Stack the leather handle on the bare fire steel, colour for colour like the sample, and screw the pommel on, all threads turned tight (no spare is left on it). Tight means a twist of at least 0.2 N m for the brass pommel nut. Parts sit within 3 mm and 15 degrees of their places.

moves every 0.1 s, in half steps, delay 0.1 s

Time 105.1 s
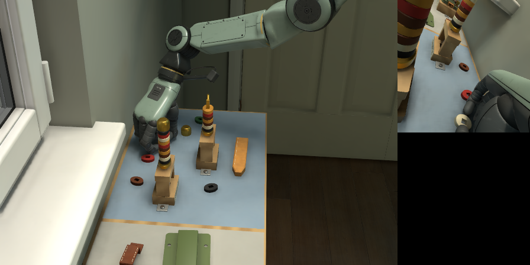C533 R479701549500600500438500421009t522536629i524577631m508552589r487548580e562607542

Rt500501500i500495500
Rt500498500i500499500
Rt500502498i500498498m500500499r500500499
Rm500500497r500501497
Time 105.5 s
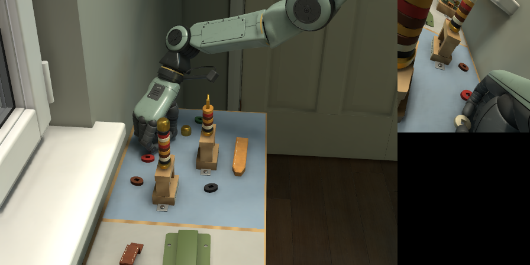C533 R479701549500600500438500421008t522535629i524573631m508552589r487548580e562606542

Rt500504499i500496499m500500496r500500497
Rt500504499i501495499m500500496r500500496
R502492500498504498500i501494498m500500496r500500497
R506482499497512494500t500506498i501493497m500500496r500500497
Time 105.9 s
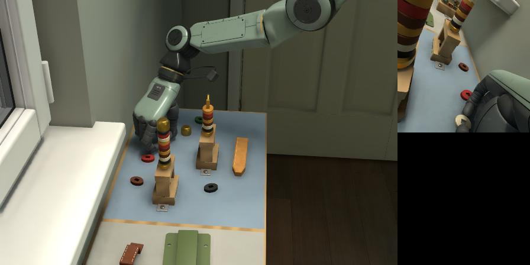C533 R479701549501600499438500422008t522536629i524573631m508552585r487548575e562606542

R514468500493520493500m500500496r500501497
R526456498488526489500t500507497i501492496m500500497r500501497
R534450499488532489500t501508496m500501497r500501497
R538446499488534489500
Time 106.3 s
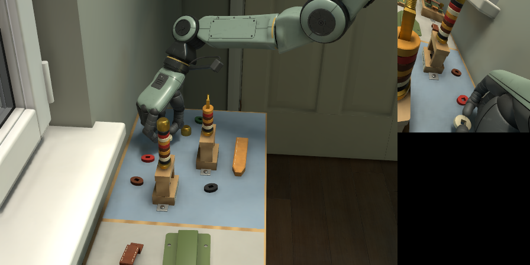C533 R483693549506600493426500433008t522536629i524573631m508552580r487549572e570612539

R540444499486536490500t501509496i502491496m500501497r500501497
R538442499489538491500
R536444497491538495500
R534444495495540497500m500501499r500501499
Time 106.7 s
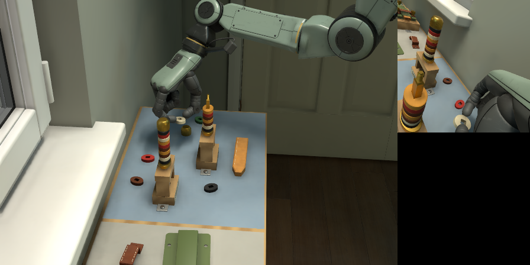C533 R491680548508598483410500456008t523536629i524573631m508553577r487550569e584620534

R533446493500542498500
R533446491506542501500
R535446491510542501500
R541442486514542500500
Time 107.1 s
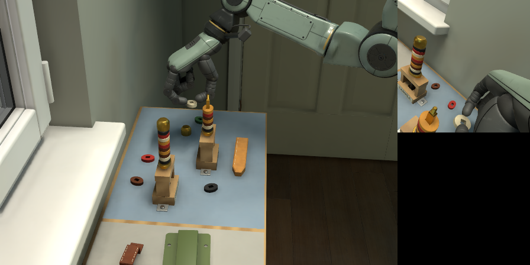C533 R499668547502598483401500487008t523536629i524573631m508554576r487551568e599625525

R544442484516540500500
R542450484518536498500
R534462485516532496500
R520478487512522496500
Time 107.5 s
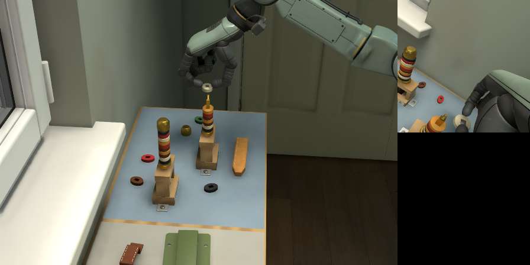C533 R508656544499600495401500516008t523536629i524573631m508554576r487551568e613627517

R507492491508514497500
R502498498504508499500
R500502500502502500500
hold
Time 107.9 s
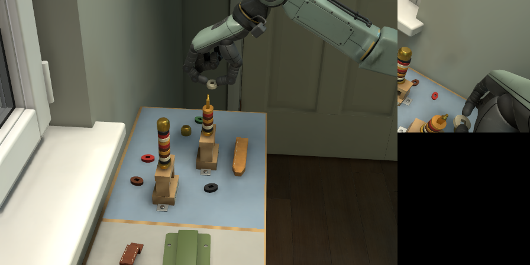C533 R510654543500600500403500526008t523536629i524573631m508554576r487551568e617627515

hold
R497500492
R494500485498498500500
R491500477494496501500
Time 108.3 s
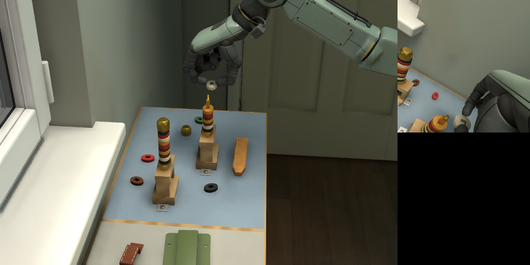C533 R509655542500600500403500526008t523536629i524573631m508554576r487551568e617627515

R490502473492496503500
R493502479494498503500
R496504488
R497508494498500500500
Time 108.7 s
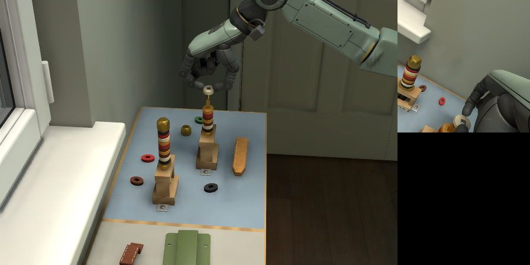C533 R507655537499600496403500524008t523536629i524573631m508554576r487551568e616627515

R500512498
R500514500
R500518500
R500524500
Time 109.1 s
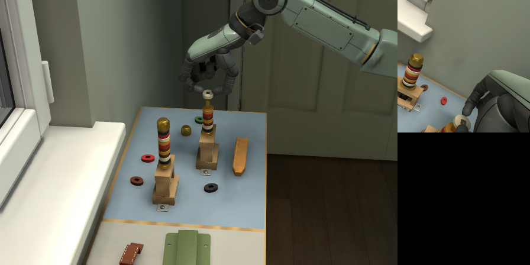C533 R507658536499600495403500524008t523536629i524573631m508554576r487551568e617627515

R502526500
R500524500
R500520500
R500512500
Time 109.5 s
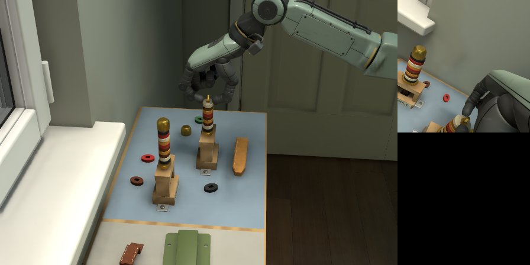C533 R507663536499600495403500524008t523536629i524573631m508554576r487551568e619627514

R500506500t500507498i501493497
Rt500502499i500498499
R500502500t500499500i500501500
hold
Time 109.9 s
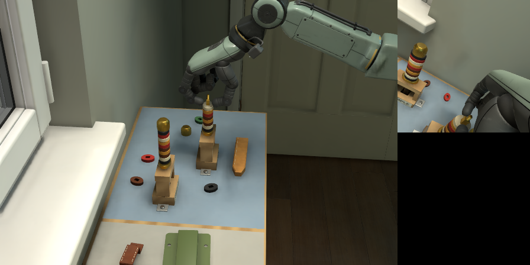C533 R507665536499600495403500524009t523536629i524573631m508554576r487551568e619627514

Rt500498500i500502500
Rt500498500i499504500m500499503r500499502
Rt500496500i499506500m500499506r500498506
Rt500498500m500500507r500499506
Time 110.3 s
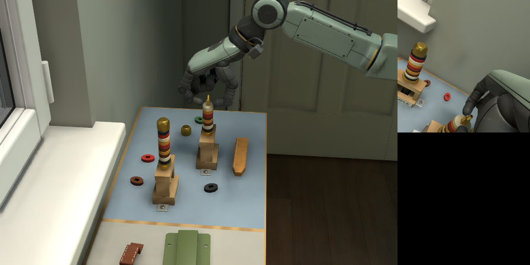C533 R507665536499600495403500524012t523534629i524576631m508554578r487551569e619627514

Rm500500507r500499507
Rm500500506r500499506
Rm500499505r500499505
Rm500499504
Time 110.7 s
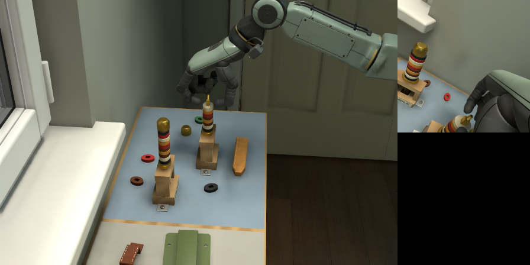C533 R507665536499600495403500524015t522532629i523580631m508553587r487549578e619627514

hold
hold
R500498512506494499500t500499500i500502499
R500496526514488498500
R491498538524480497500
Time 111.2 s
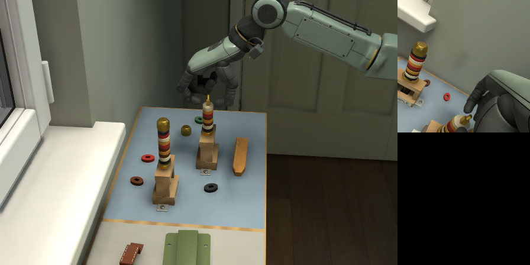C533 R507665537499600497402500522015t522532629i523580631m508552590r487549579e619627514

R482502543534472495500
R467508537540464497500
R453516527542456500500
R444524516539454505500
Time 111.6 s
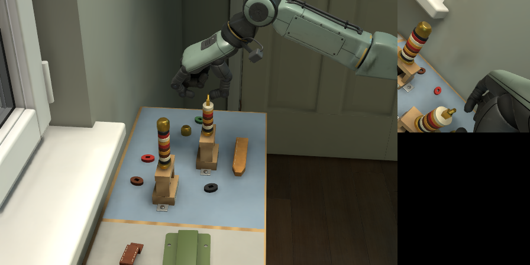C533 R503665547500598520400500501017t522531629i523582630m508552590r487549579e614627516

R438528506535452507500
R437532501529450508500
R437534495524448511500
R444536492516450510500
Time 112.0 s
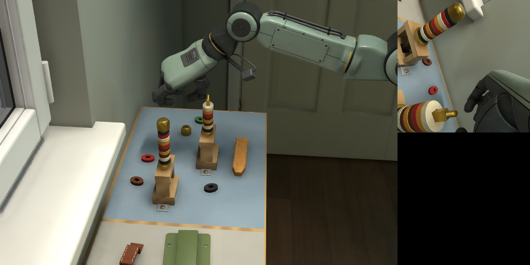C533 R489671550484589543406501465017t522531629i523582630m508552590r487549579e607626518

R452536488507452507500
R456538488503452504500
R460540485496450501500
R466542485493448495500
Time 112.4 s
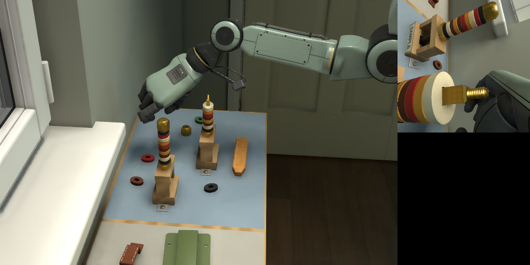C533 R477679548464584541426501433017t522531629i523582630m508552590r487549579e598625521

R472538486491452491500
R478534485490456487500
R484530486490458485500
R488526489492460483500
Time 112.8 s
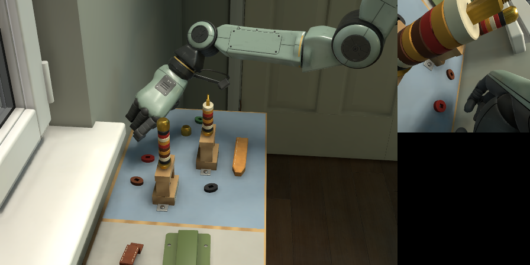C533 R470688543458588522455501411017t522531629i523582630m508552590r487549579e582620529

R495520491494468485500
R497512494496478488500
R501506496497488492500
hold
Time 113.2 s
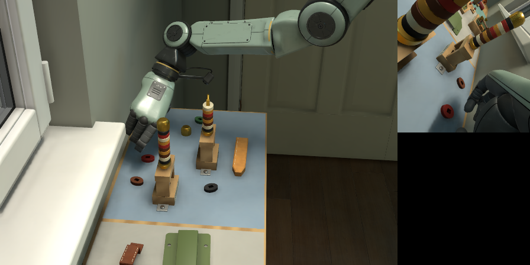C533 R469693541464593508478500402017t522531629i523582630m508552590r487549579e567611536

hold
hold
hold
R503506492
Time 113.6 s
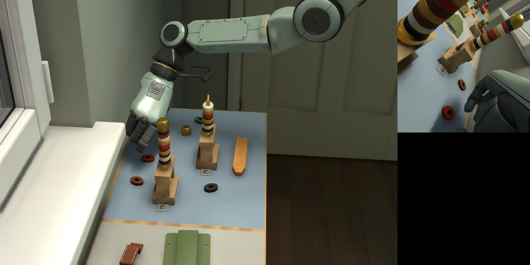C533 R469693540465593507480499402017t522531629i523582630m508552590r487549579e565610537

R505516481
R507526479
R506532483t500502500i500499500
R505528489t500505500i500495501
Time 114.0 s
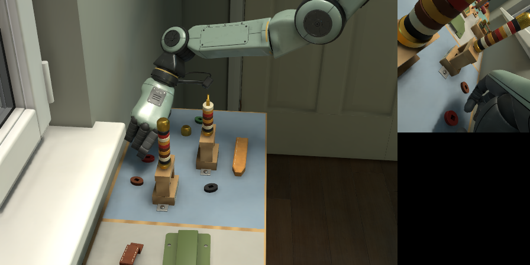C533 R470696537465593507480499402017t522531629i523582630m508552590r487549579e566611535

R501520496502502500500
Ri500495500
R500502500500500500500i501494500
Rt500501500i501494500
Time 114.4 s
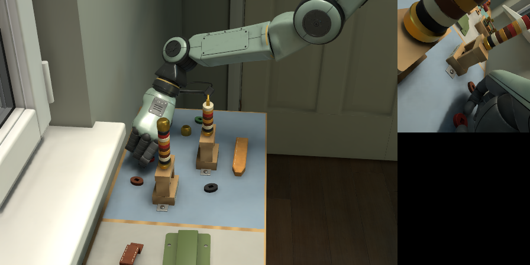C533 R470701536465593508479500402010t522536629i523577631m508552590r487549579e565610535

Rt500502500i501495500
Rt500499499i500499499
Rt500502498i500497498m500500498r500500499
Rm500500496r500500497
